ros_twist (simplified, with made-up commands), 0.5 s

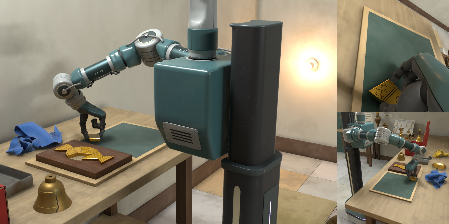R 593 -110 36, 1 0 -100, -34 -94 0, 23, tips 15 19 125, 16 72 126, 7 44 67, -10 40 59, -21 40 53. Base. Camera -559 895 571, 60 -75 -29, -78 -63 -1

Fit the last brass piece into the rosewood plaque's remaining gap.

twist: {linear: {x: -0.058, y: 0.080, z: 0.065}, angular: {x: 0.05, y: -0.02, z: -1.15}}
gripper: {position: 0.008}
thumb: {thumb_x: 0.000, thumb_y: 0.000, thumb_z: 0.000}
index: {index_x: 0.000, index_y: 0.000, index_z: 0.000}
middle: {middle_x: 0.000, middle_y: 0.001, middle_z: -0.005}
ring: {ring_x: -0.001, ring_y: 0.002, ring_z: -0.002}
little: {little_x: -0.001, little_y: 0.002, little_z: -0.004}
cmd_vel: {linear: {x: 0.000, y: 0.000}, angular: {z: 0.000}}
